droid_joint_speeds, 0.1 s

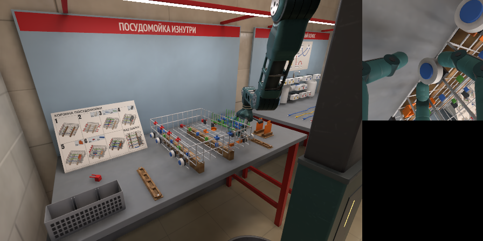R joints 36 15 78 -3 -91 -127, 392 -150 74, 0 59 -81, 0 81 59, 45, tips 0 -30 153, 27 15 152, -27 15 153. Torso joints 828. Base. Camera -265 596 505, 81 -47 -34, -51 -86 -4

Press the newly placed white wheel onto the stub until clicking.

[0.05, 0.09, -0.13, 0.00, 0.05, -0.05, 0.68, 0.000, 0.000, 0.000, -0.010, -0.013, -0.005, -0.005, -0.010, -0.004, 0.000, 0.000, 0.000, 0.00]
